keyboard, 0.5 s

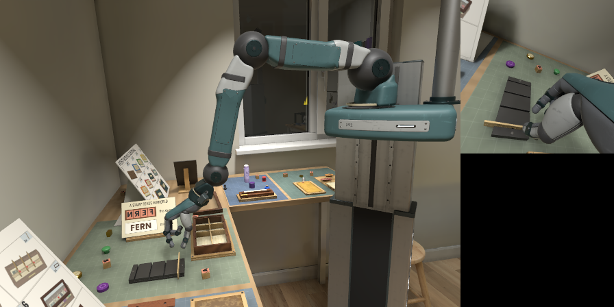R -179 429 751, -5 97 -25, -97 1 25, 10, tips 15 29 124, 15 65 125, 6 44 75. Base. Camera 503, -1 21 98, 100 5 0

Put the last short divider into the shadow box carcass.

> a2 f28 w5 e1
